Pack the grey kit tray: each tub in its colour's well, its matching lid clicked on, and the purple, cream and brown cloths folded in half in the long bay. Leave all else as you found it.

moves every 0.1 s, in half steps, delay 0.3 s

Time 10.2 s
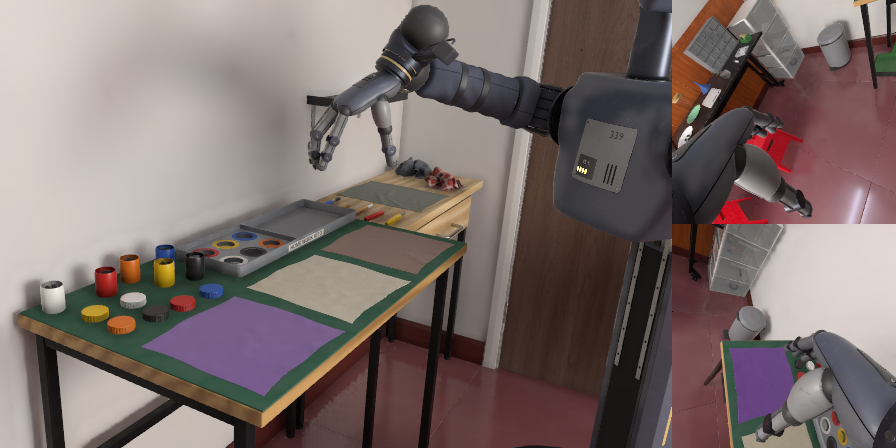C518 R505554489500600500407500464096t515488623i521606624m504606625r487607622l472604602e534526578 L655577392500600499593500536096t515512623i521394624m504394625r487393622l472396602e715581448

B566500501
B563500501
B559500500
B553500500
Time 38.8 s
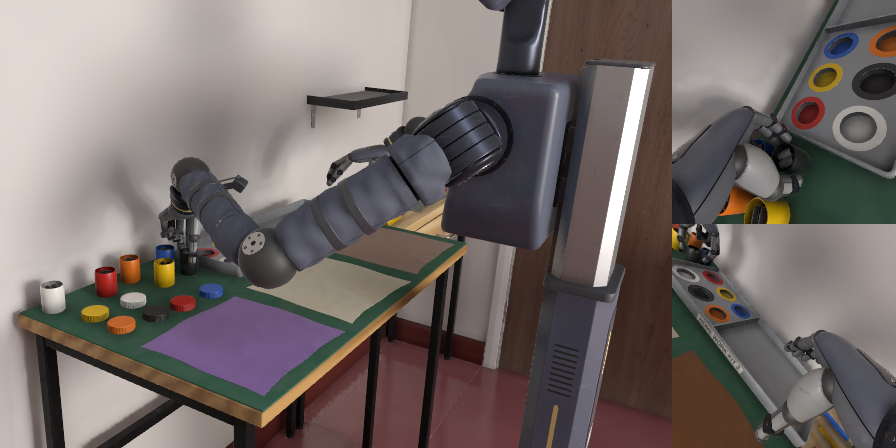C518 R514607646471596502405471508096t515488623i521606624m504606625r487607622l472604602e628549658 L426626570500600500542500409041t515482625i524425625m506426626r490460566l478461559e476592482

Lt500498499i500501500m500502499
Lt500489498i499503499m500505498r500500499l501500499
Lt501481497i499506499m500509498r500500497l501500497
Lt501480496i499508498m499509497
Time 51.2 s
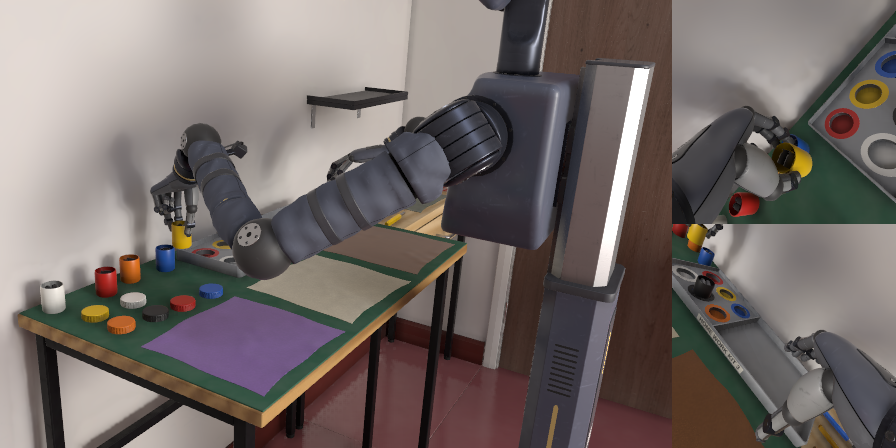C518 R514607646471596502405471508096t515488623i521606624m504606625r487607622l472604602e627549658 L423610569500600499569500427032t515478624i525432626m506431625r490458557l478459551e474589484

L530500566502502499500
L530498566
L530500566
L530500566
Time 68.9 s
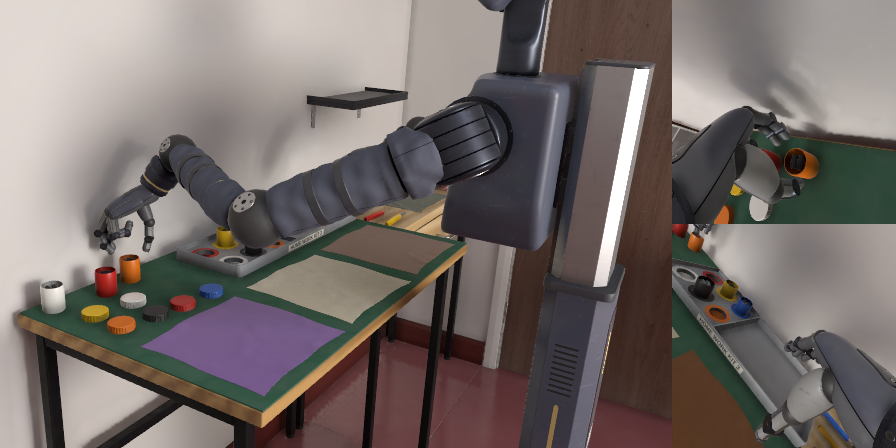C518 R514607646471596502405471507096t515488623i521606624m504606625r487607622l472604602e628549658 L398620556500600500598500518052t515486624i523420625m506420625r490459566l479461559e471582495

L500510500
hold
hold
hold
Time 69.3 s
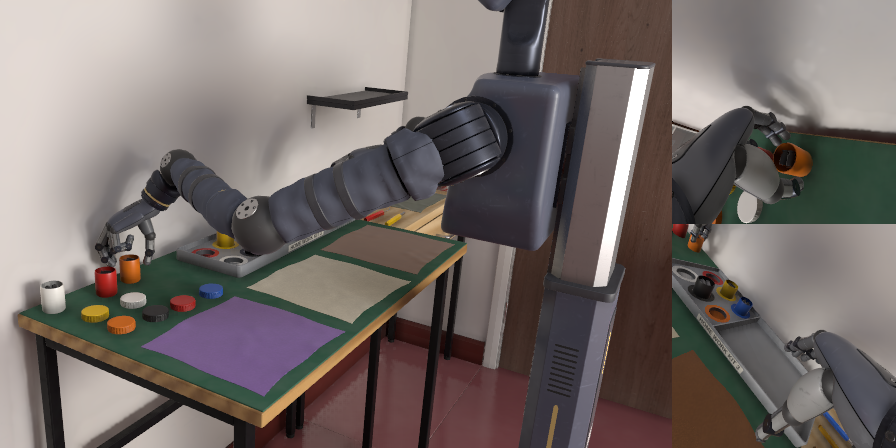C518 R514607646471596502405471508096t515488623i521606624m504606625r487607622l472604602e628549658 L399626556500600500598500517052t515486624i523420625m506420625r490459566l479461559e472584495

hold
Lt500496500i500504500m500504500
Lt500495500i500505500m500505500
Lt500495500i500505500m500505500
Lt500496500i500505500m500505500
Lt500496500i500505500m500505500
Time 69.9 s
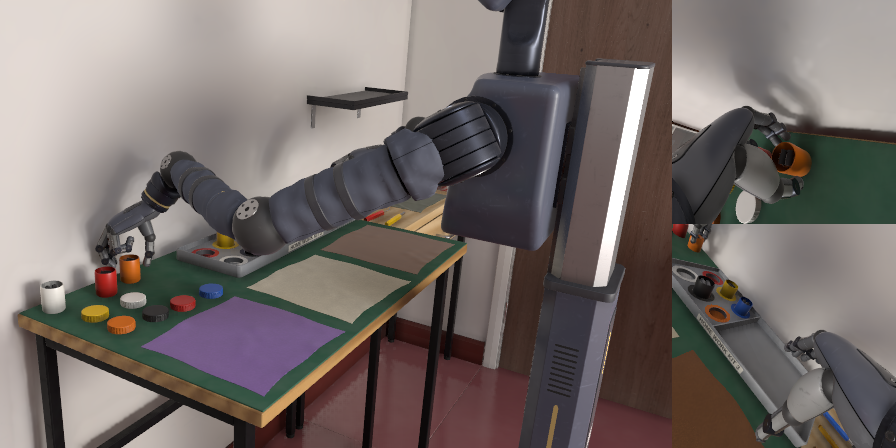C518 R514607646471596502405471508096t515488623i521606624m504606625r487607622l472604602e628549658 L399626556500600500598500517045t515484625i523423626m506423625r490459566l479461559e472584495

Lt500496500i500505500m500505500
Lt500495500i500505500m500505500
Lt500499500i500501500m500501500
Lt500491498i500504499m500503499r500500499l500500499
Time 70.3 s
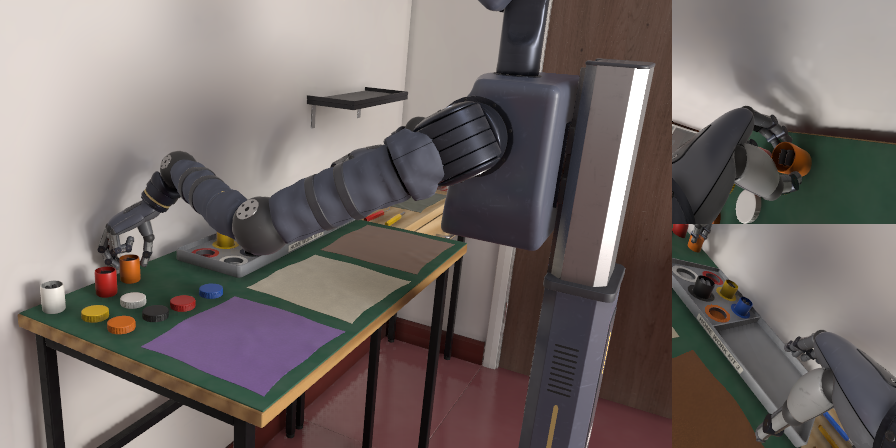C518 R514607646471596502405471508096t515488623i521606624m504606625r487607622l472604602e628549658 L399626556500600500598500517036t515480625i523428626m506428625r490459566l479461559e472584495

Lt501483496i499507498m500507497r500500497l500500497
Lt502479494i499510497m500509496
Lt502481495r500500497l501499497
Lt502480495i499511498m500511497r500500497
Ll501499498
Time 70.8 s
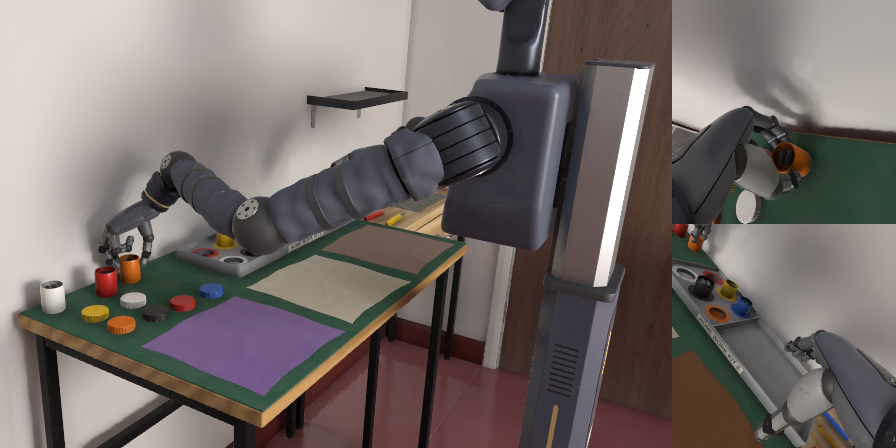C518 R514607646471596502405471508096t515488623i521606624m504606625r487607622l472604602e628549658 L399626556500600500598500517033t515478624i524430625m506430625r490459565l479461558e472584495

Lr500500497l500500498
hold
L500492500r500499497l500500498
L500484500
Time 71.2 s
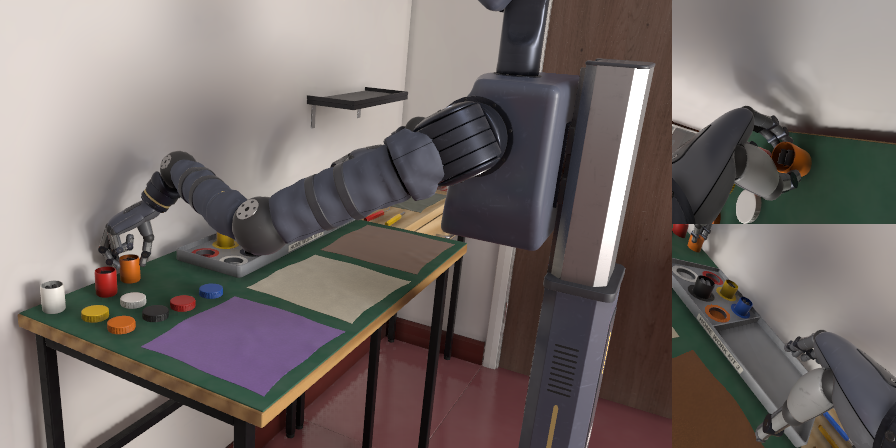C518 R514607646471596502405471508096t515488623i521606624m504606625r487607622l472604602e628549658 L399626556500600500598500517032t515477624i524431626m506430625r490459561l479460555e472584495

L500474500
L500468500i498511497r500499498l500499499e491484495
L500458500
L502450499
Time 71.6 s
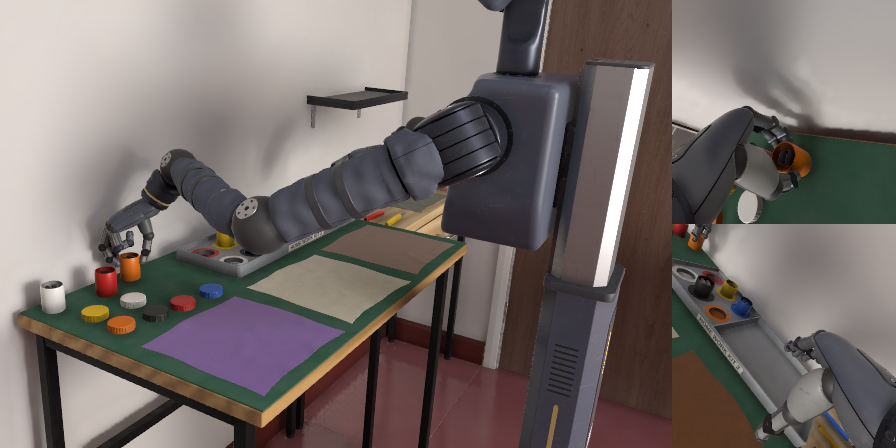C518 R514607646471596502405471508096t515488623i521606624m504606625r487607622l472604602e628549658 L399624556500600500598500517032t515477624i524431626m506430625r490459558l479460552e471583495

L509446507500504500500
L520448516500508500500
L536466528499516498500
L549488538499520498500
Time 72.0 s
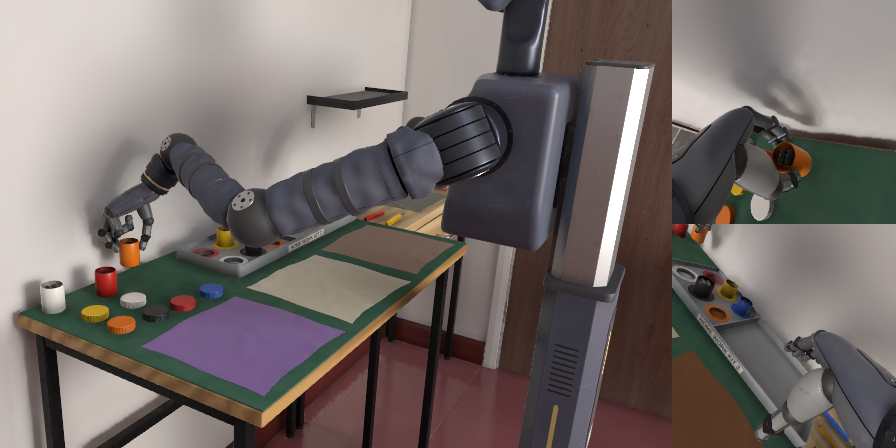C518 R514607646471596502405471508096t515488623i521606624m504606625r487607622l472604602e628549658 L399616556500600500598500517032t515478624i524431626m506431625r490458556l478459551e470580495

L553500545500522500500
L553502545500524500500
L555500542500524500500
L555500542500522500500e504506505
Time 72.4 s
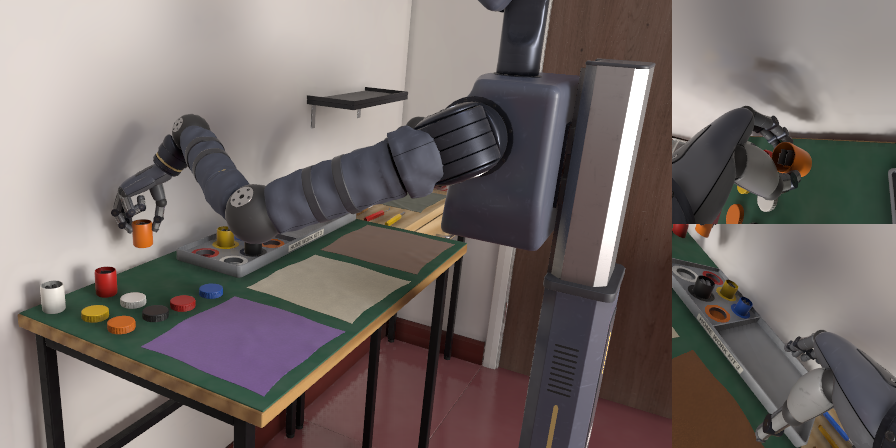C518 R514607646471596502405471508096t515488623i521606624m504606625r487607622l472604602e628549658 L407609563500600500600500505032t515478624i524431626m506431625r490458556l478459551e470580495

L555500544500522500500e503502507
L553498545500524500500
L553500543499524498500
L553500543501522497500t503479495r499499500
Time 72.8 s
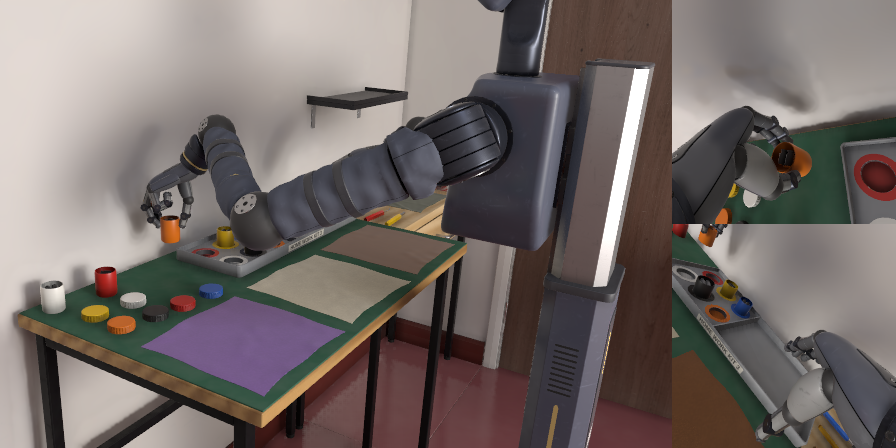C518 R514607646471596502405471508096t515488623i521606624m504606625r487607622l472604602e628549658 L418609572500600500599500489032t515478624i524431626m506431625r490458556l478459551e471582496

L553500543502522499500
L555500542500524500500
L555498542500524500500
L553500545502522499500
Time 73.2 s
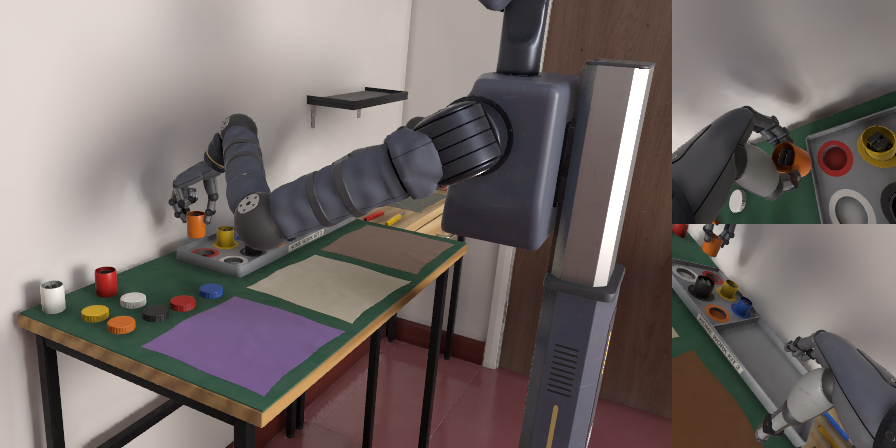C518 R514607646471596502405471508096t515488623i521606624m504606625r487607622l472604602e628549658 L429609581500600500596500472032t515478624i524431626m506431625r490458556l478459551e472583499

L553500543502522499500
L555500542500524500500
L555500542500524500500
L553500545500522500500e506496526
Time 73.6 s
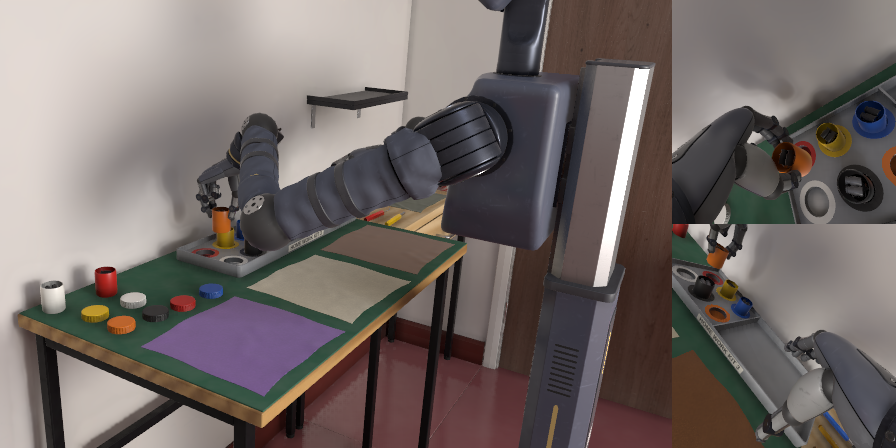C518 R514607646471596502405471508096t515488623i521606624m504606625r487607622l472604602e628549658 L441609591500600500590500456032t516478624i524431626m506431625r489457556l478459551e474585503

L553500543500522500500
L553498543500522500500
L552502541500522500500
L549510538500522500500
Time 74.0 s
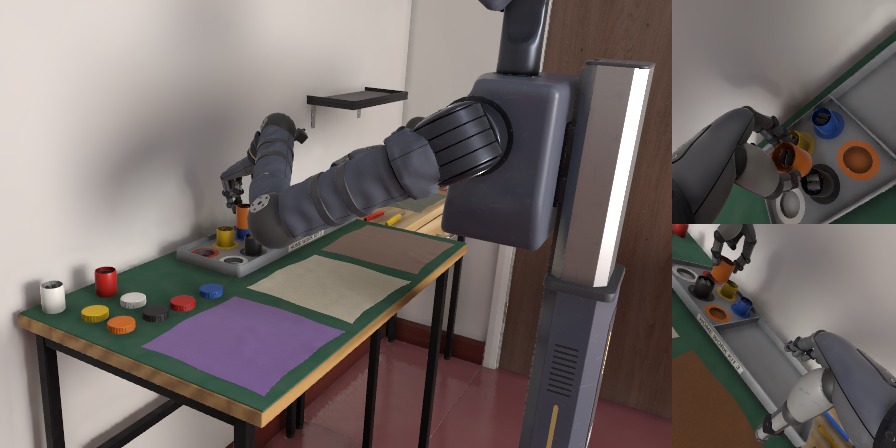C518 R514607646471596502405471507096t515488623i521606624m504606625r487607622l472604602e628549658 L453609600500600500581500441032t516478624i524431626m506431625r489457556l478459551e476585509

L532528524502514499500
L513542510
L503544501
L500536500
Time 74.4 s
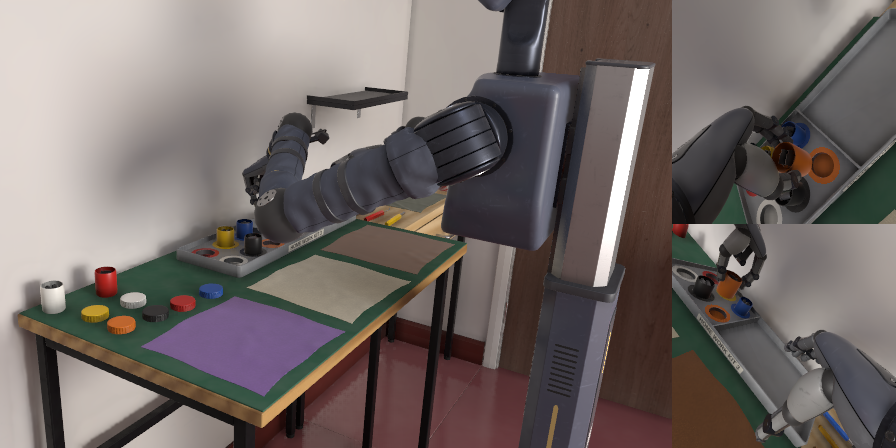C518 R514607646471596502405471508096t515488623i521606624m504606625r487607622l472604602e628549658 L465611610500600500569500427032t516478624i524431626m506431625r489457556l478459551e480586515

L500526500500500500500
L500518500
L500510500
hold
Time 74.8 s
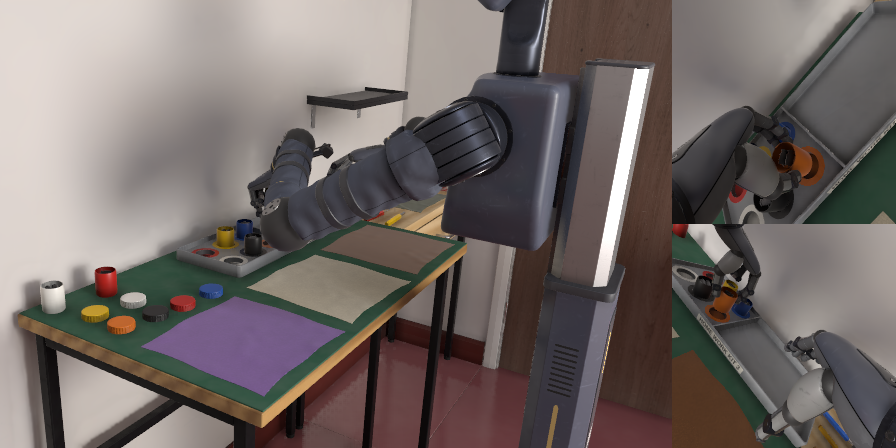C518 R514607646471596502405471507096t515488623i521606624m504606625r487607622l472604602e628549658 L466619611500600500568500427032t516478624i524431626m506431625r489457556l478459551e481589514

hold
hold
L502502499
L502504499
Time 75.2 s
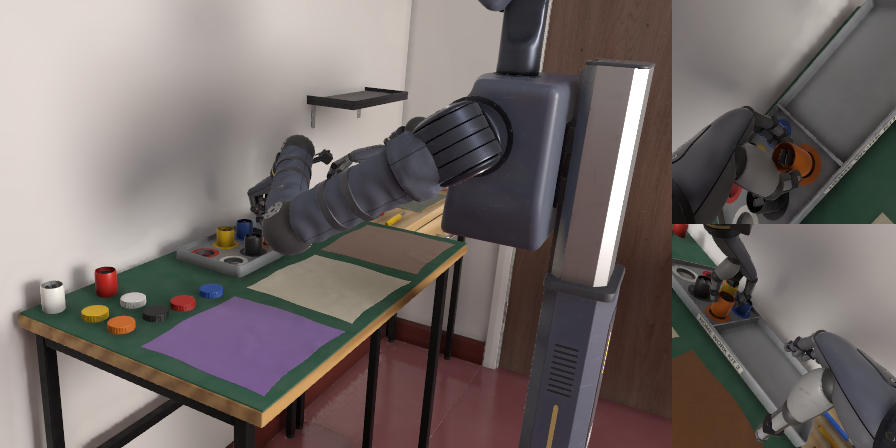C518 R514607646471596502405471508096t515488623i521606624m504606625r487607622l472604602e628549658 L466621611500600500568500427032t516478624i524431626m506431625r489457556l478459551e482590514

L500508500
L500512500
L500512500
L500512500
L500510500
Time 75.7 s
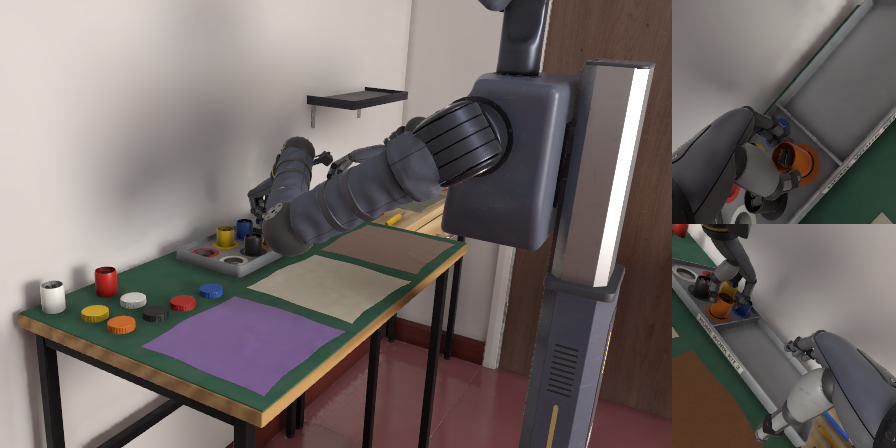C518 R514607646471596502405471508096t515488623i521606624m504606625r487607622l472604602e628549658 L466623611500600500568500427032t516478624i524431626m506431625r489457556l478459551e482591513

L500506500
L500502500
hold
hold
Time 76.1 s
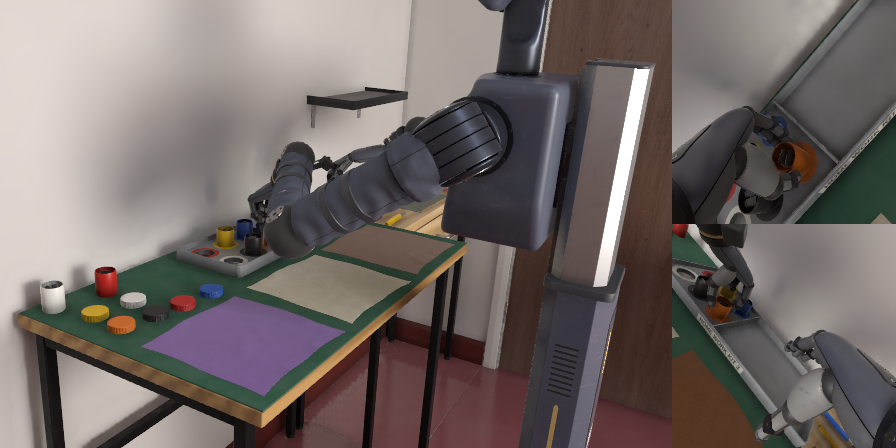C518 R514607646471596502405471508096t515488623i521606624m504606625r487607622l472604602e628549658 L466625611500600500568500427032t516478624i524431626m506431625r489457556l478459551e483592513

Lt501489498i499505499m500505498
Lt501500500i500501500m500501500
Lt500501500i500498500m500498500
Lt500502500i500497500m500497500
Lt500503500i500496500m500496500
Lt500507500i500492500m500492500r500501502l500501502
Lt499506500i500492500m500492500r500502504l500501504
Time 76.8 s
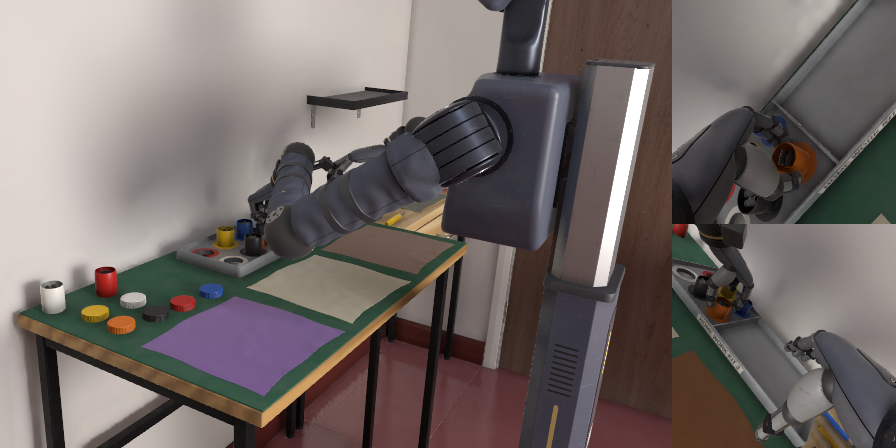C518 R514607646471596502405471508096t515488623i521606624m504606625r487607622l472604602e628549658 L466625611500600500568500427035t516480625i524430626m506430626r489457556l478459551e483592513

Lr500501503l500501503
Lr500501506l501502503
Ll501502503
Lr500501505l501501503
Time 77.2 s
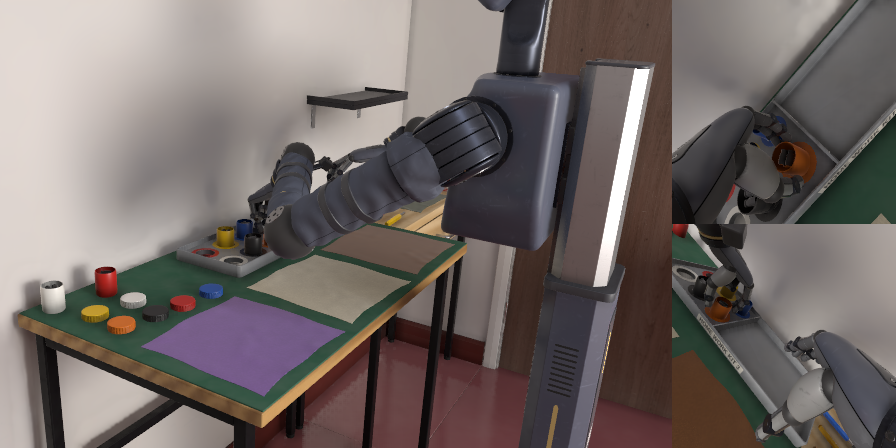C518 R514607646471596502405471508096t515488623i521606624m504606625r487607622l472604602e628549658 L466625611500600500568500427050t516486625i524421626m506421626r490459559l478460554e483592513

Lr500500502
Lr500500501l500500501
Lr500500501l500500501
hold
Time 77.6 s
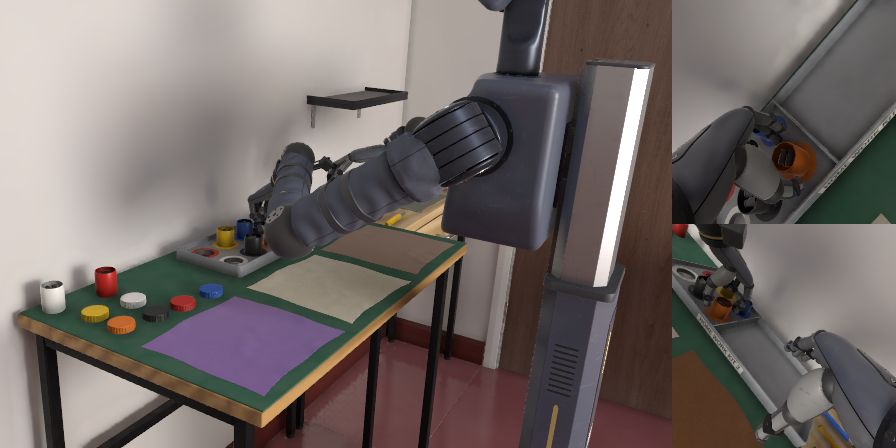C518 R514607646471596502405471508096t515488623i521606624m504606625r487607622l472604602e628549658 L466625611500600500568500427052t515487625i524420626m506420625r490460565l479462558e483592513

L499496498l501499501
L499488498
L500478500
L500470500e489482505
L499462498
L495456493
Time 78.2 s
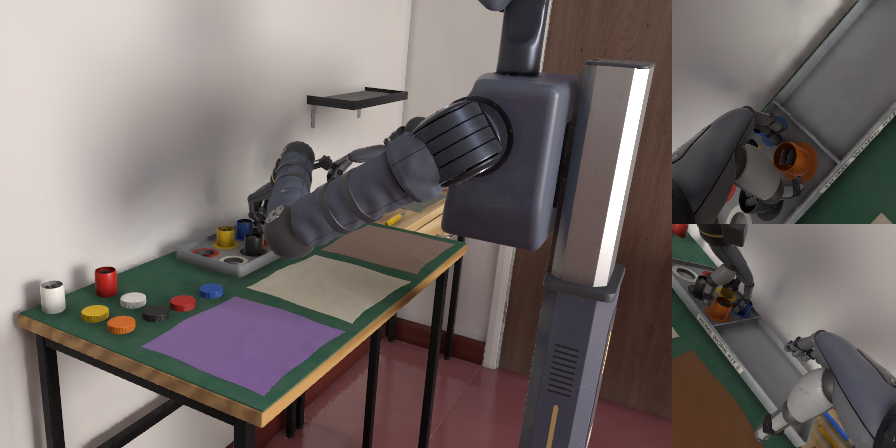C518 R514607646471596502405471508096t515488623i521606624m504606625r487607622l472604602e628549658 L466624611500600500568500427052t515487625i524420626m506420625r490460566l479461559e483592513

L481462482500498500500
L463478463500494500500
L452492453500492500500
L448498448499490498500
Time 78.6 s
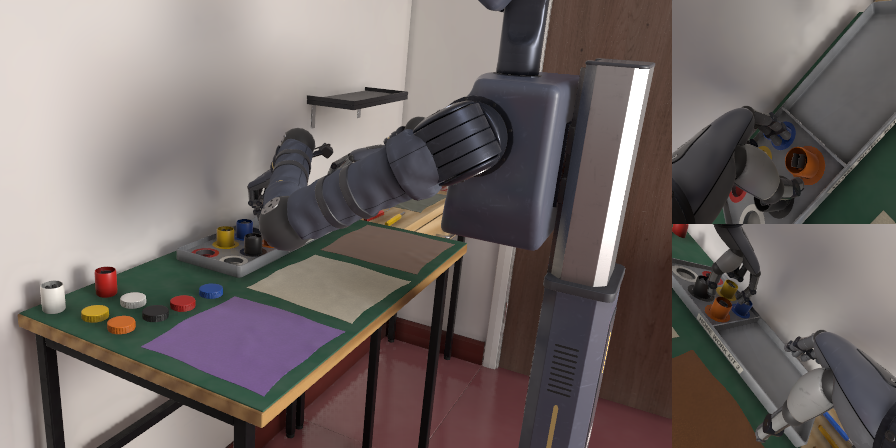C518 R514607646471596502405471508096t515488623i521606624m504606625r487607622l472604602e628549658 L465615610500600500568500427052t515487625i524420626m506420625r490460566l479461560e479587513

L449500450499490498500
L449500450498492501500
L449500450500492500500
L449500450500490500500
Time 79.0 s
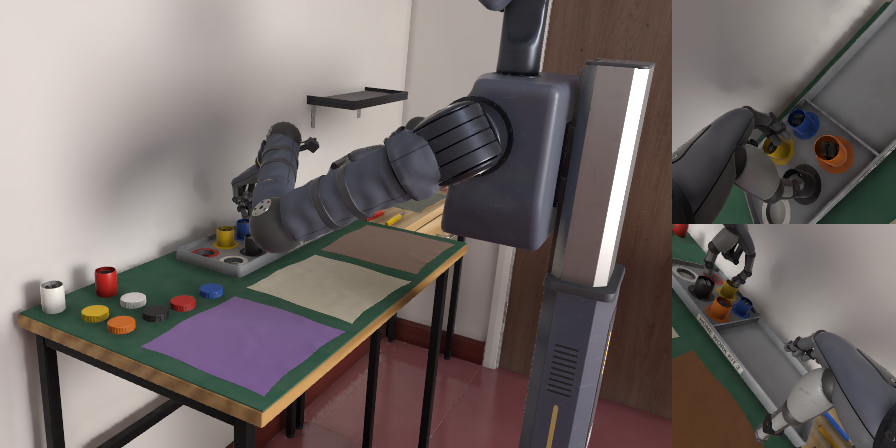C518 R514607646471596502405471507096t515488623i521606624m504606625r487607622l472604602e628549658 L456613601500600500572500431052t515487625i524420626m506420625r490460566l479461560e477587506

L450500449500490500500e487492458
L450500449500492500500
L449500450500492500500
L449500450500490500500
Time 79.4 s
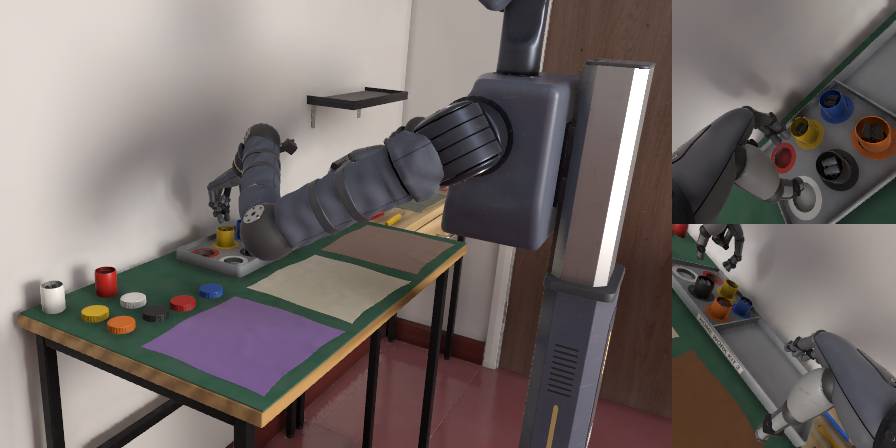C518 R514607646471596502405471507096t515488623i521606624m504606625r487607622l472604602e628549658 L445613590500600500577500436052t515487625i524420626m506420625r490460566l479461560e474588497

L449500450500490500500
L449500450500492500500
L449500450500492500500
L449500450498490501500
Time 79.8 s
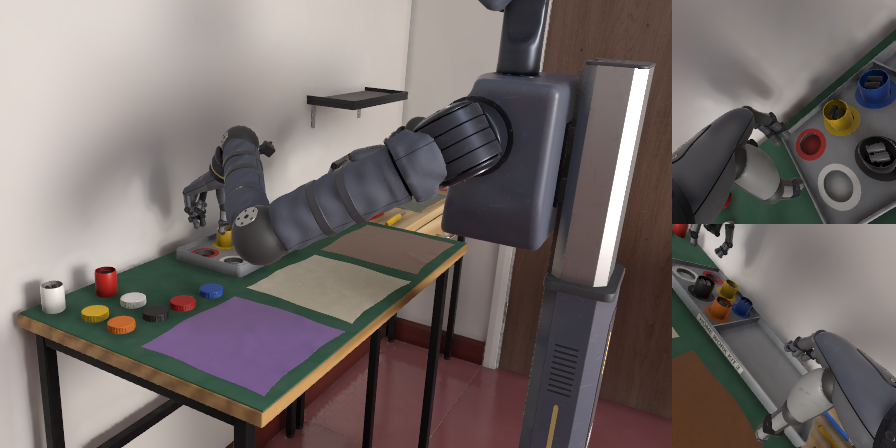C518 R514607646471596502405471508096t515488623i521606624m504606625r487607622l472604602e628549658 L432613578500600500582500442052t515487625i524420626m506420625r490460566l479461560e472586487

L450500449498490501500
L449498450500490500500
L449500450500492500500
L449500450501492502500e495486472
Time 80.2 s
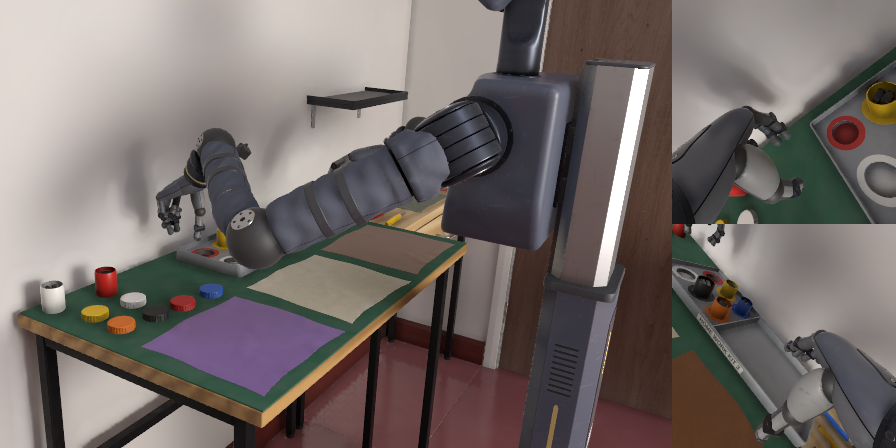C518 R514607646471596502405471508096t515488623i521606624m504606625r487607622l472604602e628549658 L421613567500600500585500448052t515487625i524420626m506420625r490460566l479461560e471584481

L450500449501490502500
L450500449500490500500
L449498450500492500500
L449500450500492500500
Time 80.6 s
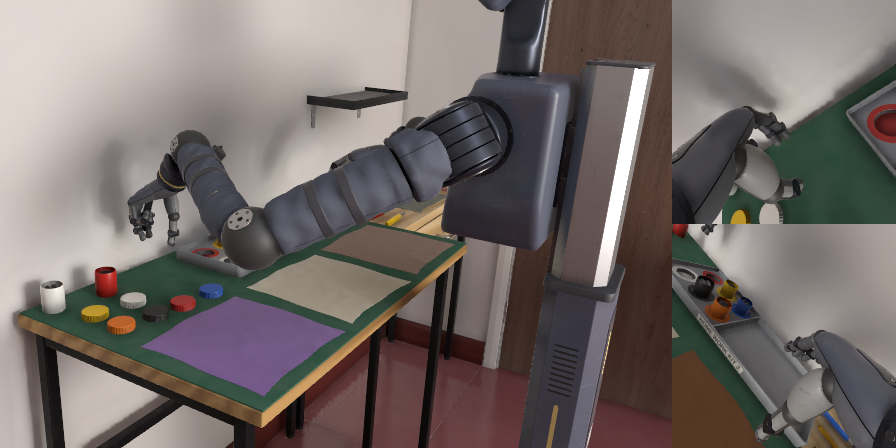C518 R514607646471596502405471508096t515488623i521606624m504606625r487607622l472604602e628549658 L411613557500600500588500453052t515487625i524420626m506420625r490460566l479461560e470583476

L449504450500490500500
L452508453500490500500
L463520463
L481538480501498502500
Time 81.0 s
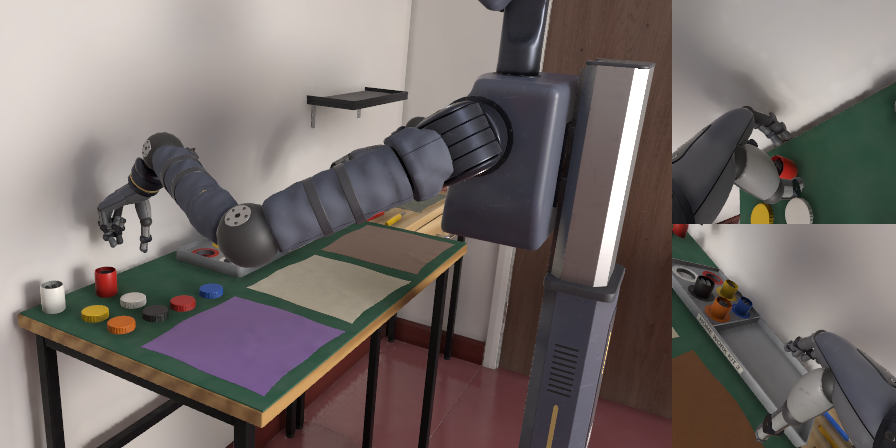C518 R514607646471596502405471508096t515488623i521606624m504606625r487607622l472604602e628549658 L400613546500600500591500459052t515487625i524420626m506420625r490460566l479461560e470580472

L495546493
L500542500
L501532502
L502526499
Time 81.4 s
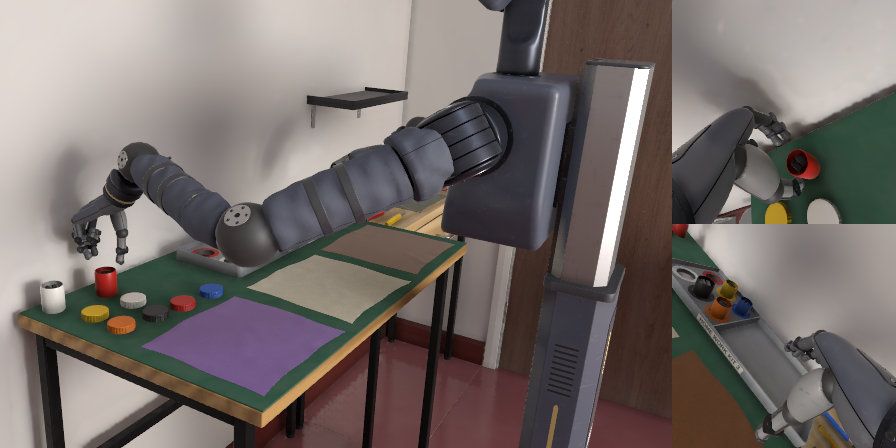C518 R514607646471596502405471507096t515488623i521606624m504606625r487607622l472604602e628549658 L392618538500600500593500463052t515487625i524420626m506419625r490460566l479461560e470580471

L500516500
L500506500
hold
hold
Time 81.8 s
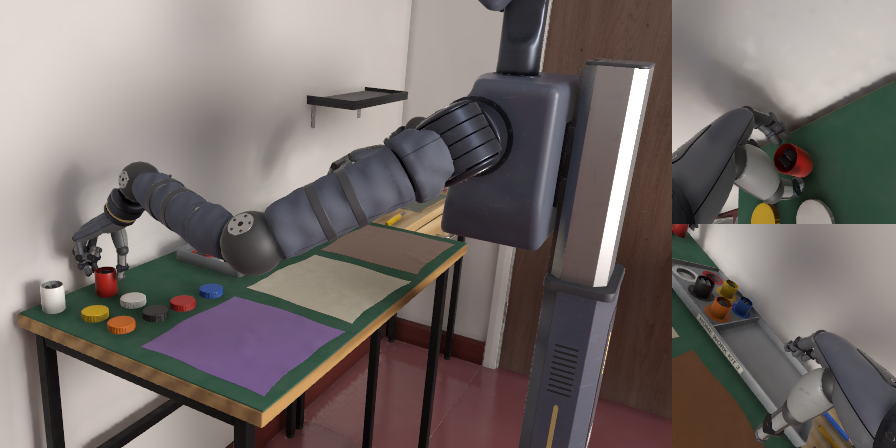C518 R514607646471596502405471508096t515488623i521606624m504606625r487607622l472604602e628549658 L392626538500600500593500463052t515487625i524420626m506419625r490460566l479461560e471583472

Lt500495500i500505500m500505500
hold
Lt500495500i500505500m500505500
Lt500496500i500506500m500505500
Lt500496500i500506500m500505500
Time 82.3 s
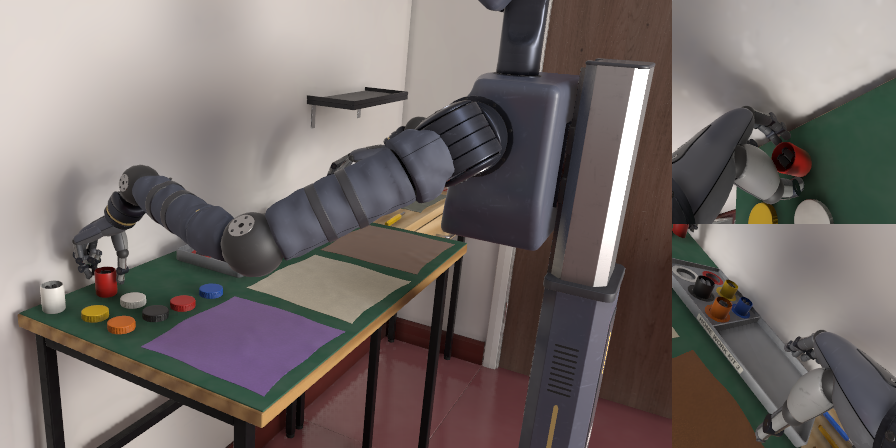C518 R514607646471596502405471508096t515488623i521606624m504606625r487607622l472604602e628549658 L392626538500600500593500463047t515485625i524422626m506422625r490460566l479461560e471584472

Lt500496500i500506500m500505500
Lt500495500i500506500m500505500
Lt500498499i500502499m500501499
Lt500491498i499504498m500504498r500500498l500500499
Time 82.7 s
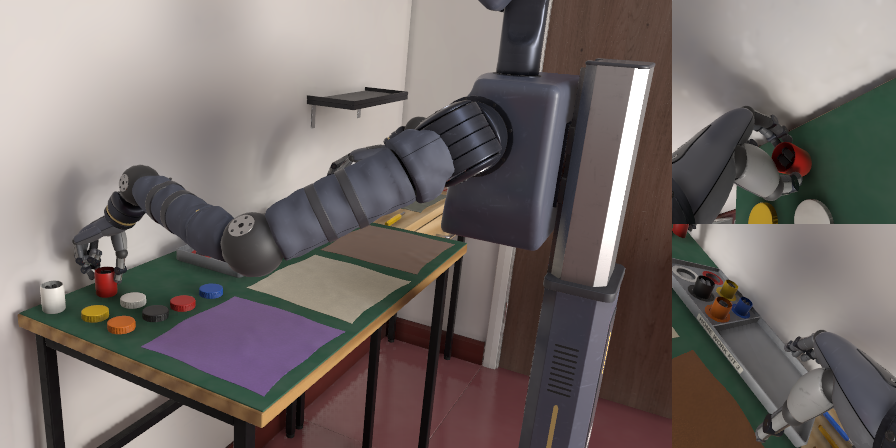C518 R514607646471596502405471507096t515488623i521606624m504606625r487607622l472604602e628549658 L392626538500600500593500463037t515480625i524429626m506428626r490460566l479461560e471584472

Lt501483496i498507498m500507497r500500497l500500497
Lt502479495i498510498m500509497
Lr500500497l501500497
Li499511497m499510497r500500497
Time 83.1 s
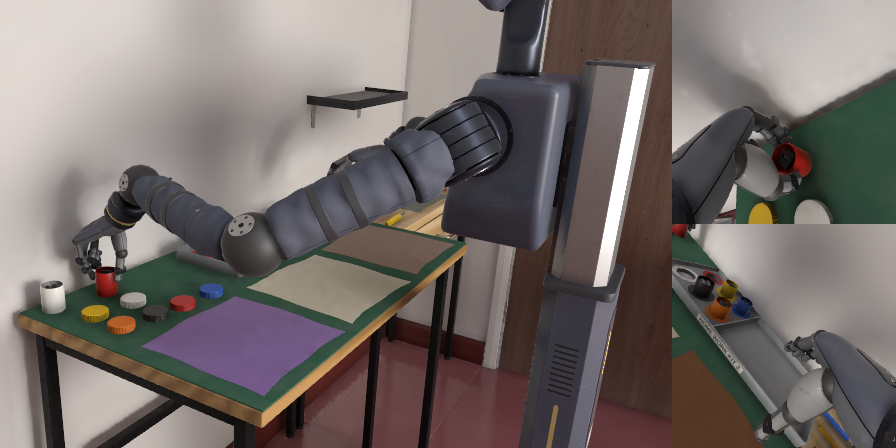C518 R514607646471596502405471508096t515488623i521606624m504606625r487607622l472604602e628549658 L392626538500600500593500463033t515479624i524431625m506430625r490460565l479461559e471584472

Lr500500497l501499498
Lm500509497r500500497l500500498
hold
Lt502480495r500499497l500500498
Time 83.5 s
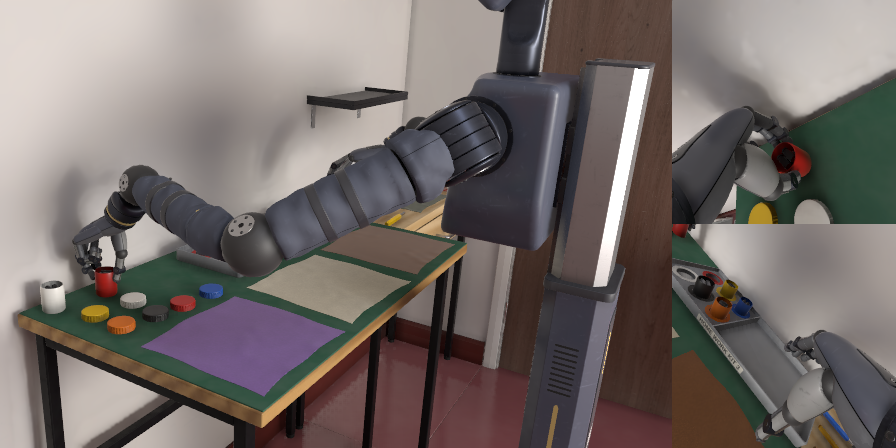C518 R514607646471596502405471508096t515488623i521606624m504606625r487607622l472604602e628549658 L392626538500600500593500463032t515478624i524431625m506431625r490460562l479461555e471584472

L500496500
L500488500
L500478500r500499499l500499499
L500470500
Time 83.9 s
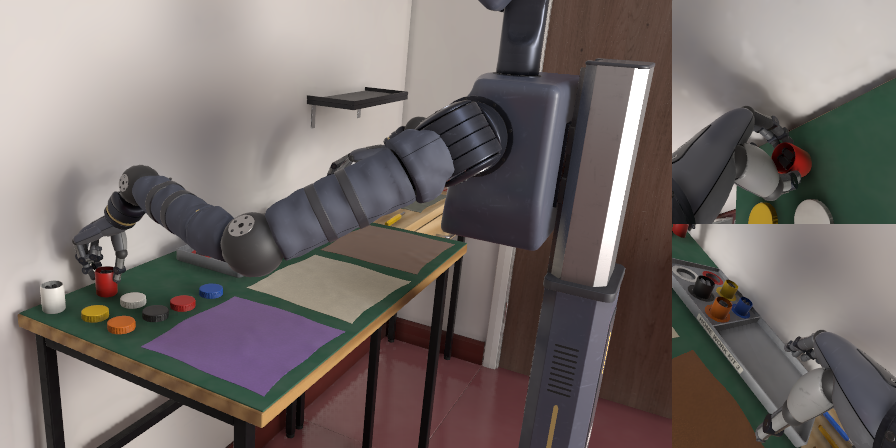C518 R514607646471596502405471508096t515488623i521606624m504606625r487607622l472604602e628549658 L392626538500600500593500463032t515478624i524432625m506431625r490460558l479460553e471584472

L500462500
L501454502r500499499l500499499
L510454513e490480502
L524460531500504500500
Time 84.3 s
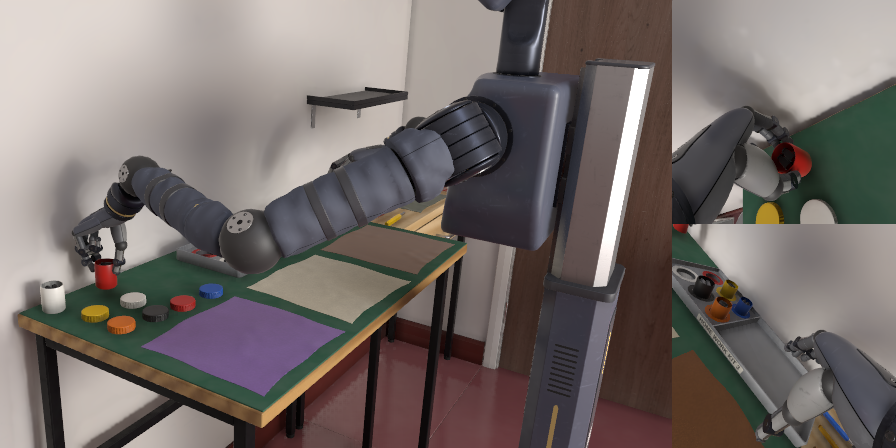C518 R514607646471596502405471508096t515488623i521606624m504606625r487607622l472604602e628549658 L392621538500600500593500463032t515478624i524432625m506431625r490459557l478459552e471582471

L534476544499508498500
L540490553499510498500
L541498557500510500500
L543500556500510500500
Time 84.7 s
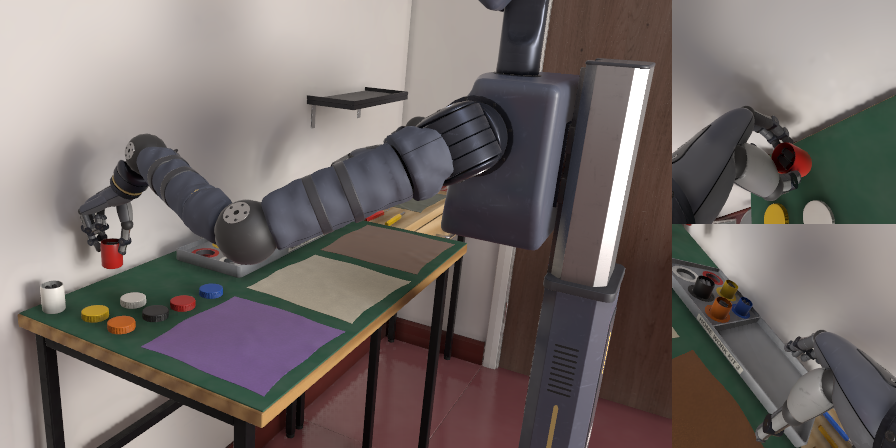C518 R514607646471596502405471507096t515488623i521606624m504606625r487607622l472604602e628549658 L396612543500600500592500461032t515478624i524432625m506431625r490458556l478458551e469579472

L543500556500510500500
L543500556500510500500
L541500557500508500500
L541498557500508500500
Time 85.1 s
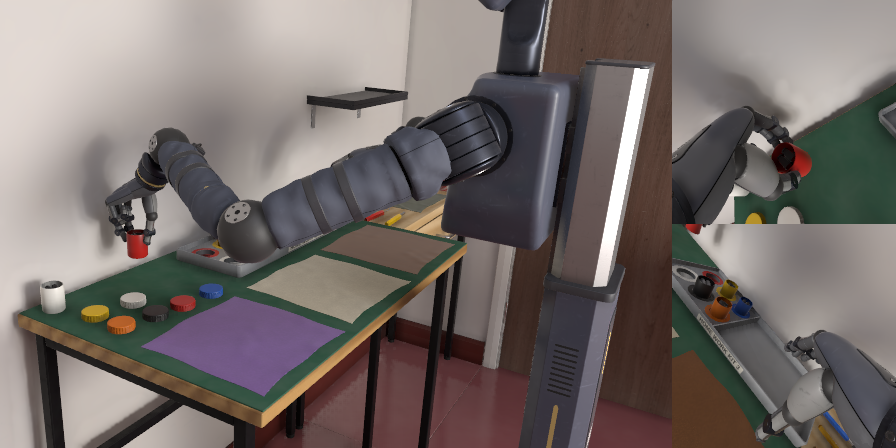C518 R514607646471596502405471508096t515488623i521606624m504606625r487607622l472604602e628549658 L405612555500600500589500454032t515478624i524432625m506431625r490458556l478458551e469580477

L543498556500510500500e500500530
L542500554500510500500e500498530
L540500555500510500500
L541500557500510500500
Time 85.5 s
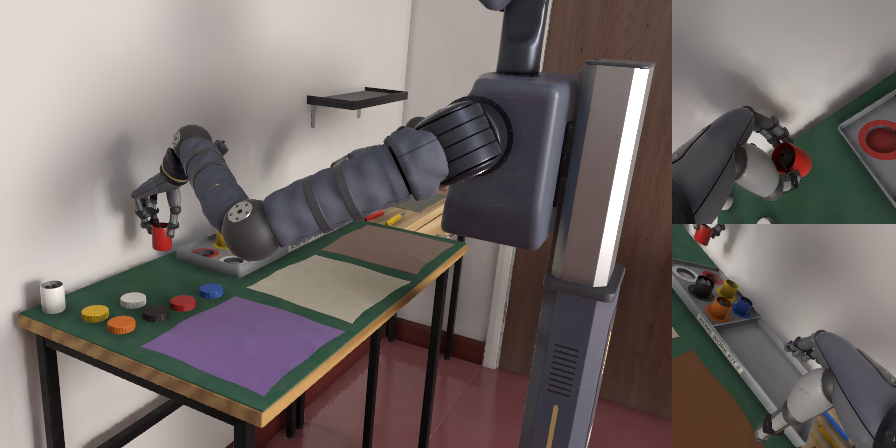C518 R514607646471596502405471508096t515488623i521606624m504606625r487607622l472604602e627549658 L415612569500600500585500448032t515478624i524432625m506431625r490458556l478458551e470582485

L543500556500510500500
L543500556500510500500
L538506549502508499500
L528520536500506500500
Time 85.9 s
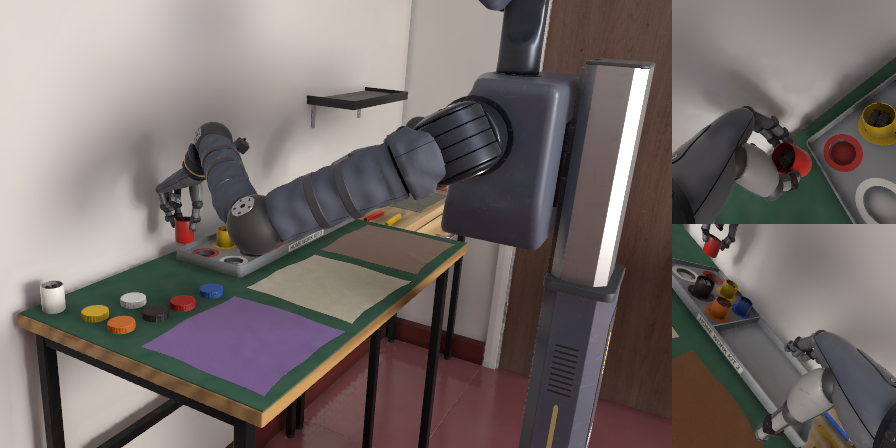C518 R514607646471596502405471508096t515488623i521606624m504606625r487607622l472604602e627549658 L424612581500600500581500441032t515478624i524432625m506431625r490458556l478458551e471582493

L515532520
L506534508
L503532501502500499500
L499524498
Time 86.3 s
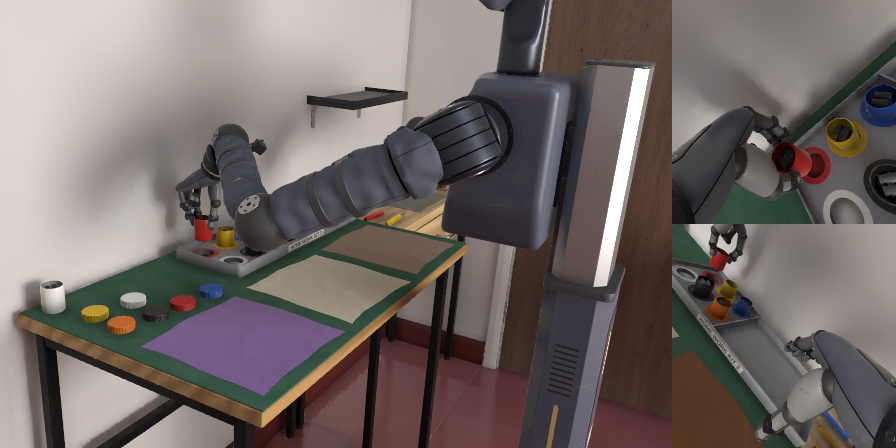C518 R514607646471596502405471508096t515488623i521606624m504606625r487607622l472604602e627549658 L430616589500600499578500438032t515478624i524432625m506431625r490458556l478458551e473584499

L499514498
hold
hold
hold
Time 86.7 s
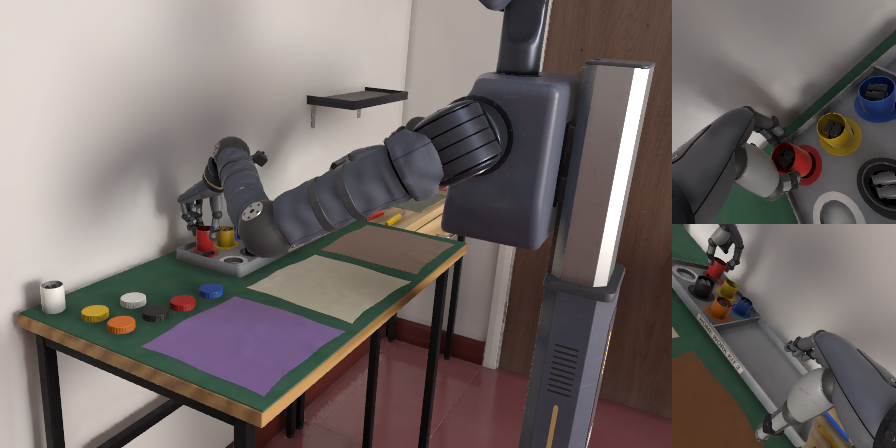C518 R514607646471596502405471507096t515488623i521606624m504606625r487607622l472604602e627549658 L430621590500600500578500438032t515478624i524432625m506431625r490458556l478458551e474586498

hold
L500502500
L500506500
L500510500
L500512500
L500514500
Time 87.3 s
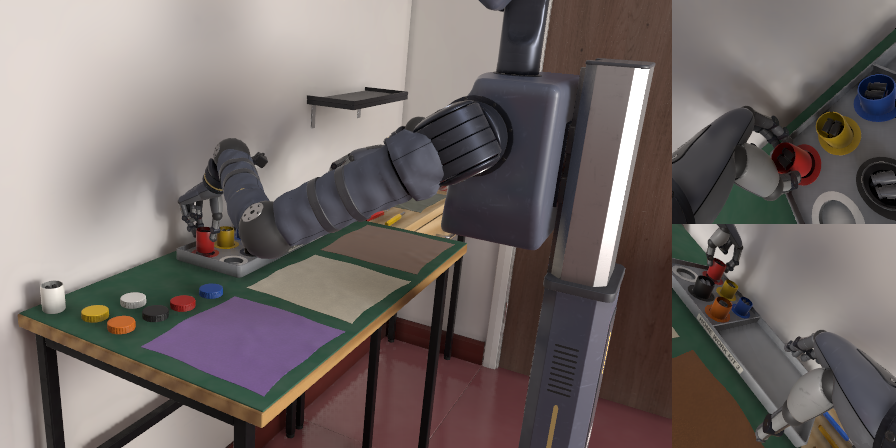C518 R514607646471596502405471508096t515488623i521606624m504606625r487607622l472604602e627549658 L431621590500600500578500438032t515478624i524432625m506431625r490458556l478458551e474587498

L500514500
L500510500
L500506500
hold
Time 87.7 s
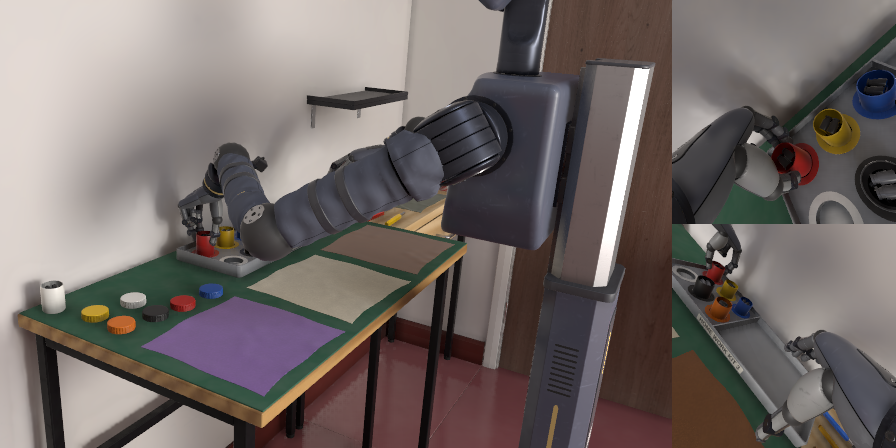C518 R514607646471596502405471508096t515488623i521606624m504606625r487607622l472604602e627549658 L431624590500600500578500438032t515478624i524432625m506431625r490458556l478458551e475588498

hold
Lt502484496i499508498m500506498r500499500
Lt501495499i500503499m500502499
Lt500501500i500499500m500499500r500501500
Lt500502500i500498500m500498500r500501500
